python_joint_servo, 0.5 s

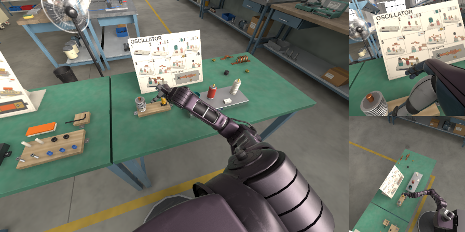R joints 19 43 -20 116 18 -62 99, 560 -214 964, 54 54 -64, 71 -71 0, 75, tips 13 -5 105, 20 83 106, 5 83 106, -9 34 55, -18 33 50. Torso joints 685. Base. Head -32 52. Camera 114 -43 1399, 52 -33 -79, -53 -85 0
arm.servo_j([0.336, 0.750, -0.341, 2.022, 0.323, -1.090, 1.721])
arm.gripper.move(0.075)
arm.move_thumb(0.013, -0.005, 0.105)
arm.move_index(0.020, 0.083, 0.106)
arm.move_middle(0.005, 0.083, 0.106)
arm.move_ring(-0.009, 0.034, 0.055)
arm.move_little(-0.018, 0.033, 0.050)
torso.move(0.685)
base.move(0.000, 0.000, 0.000)
head.move(-0.560, 0.907)

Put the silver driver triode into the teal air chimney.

arm.servo_j([0.340, 0.744, -0.345, 2.027, 0.315, -1.100, 1.722])
arm.move_index(0.020, 0.084, 0.105)
base.move(-0.002, 0.018, 0.003)
